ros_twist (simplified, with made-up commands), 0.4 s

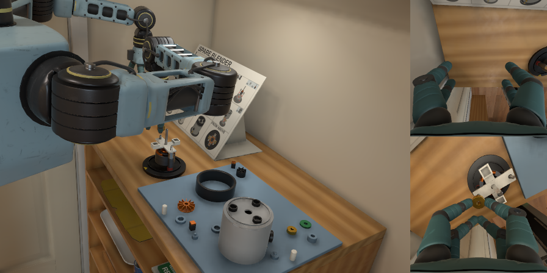R 468 39 121, -1 0 -100, -75 -66 0, 17, tips 18 -16 130, 19 16 131, -19 4 131, -19 -7 131. L 584 234 160, 0 -1 -100, -31 -95 1, 91, tips 18 53 131, 19 -54 131, -19 -53 131, -19 53 131. Base. Camera -208 -672 577, 71 55 -44, 65 -75 10

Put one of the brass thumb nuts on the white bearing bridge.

right_twist: {linear: {x: -0.001, y: 0.000, z: -0.029}, angular: {x: 0.03, y: 0.03, z: 0.00}}
right_gripper: {position: 0.002}
right_thumb: {thumb_x: 0.000, thumb_y: 0.000, thumb_z: 0.000}
right_index: {index_x: 0.000, index_y: 0.000, index_z: 0.000}
right_middle: {middle_x: 0.000, middle_y: 0.000, middle_z: 0.000}
right_ring: {ring_x: 0.000, ring_y: 0.000, ring_z: 0.000}
left_twist: {linear: {x: 0.000, y: 0.000, z: 0.000}, angular: {x: 0.00, y: 0.00, z: 0.00}}
left_gripper: {position: 0.091}
left_thumb: {thumb_x: 0.000, thumb_y: 0.000, thumb_z: 0.000}
left_index: {index_x: 0.000, index_y: 0.000, index_z: 0.000}
left_middle: {middle_x: 0.000, middle_y: 0.000, middle_z: 0.000}
left_ring: {ring_x: 0.000, ring_y: 0.000, ring_z: 0.000}
cmd_vel: {linear: {x: 0.000, y: 0.000}, angular: {z: 0.000}}
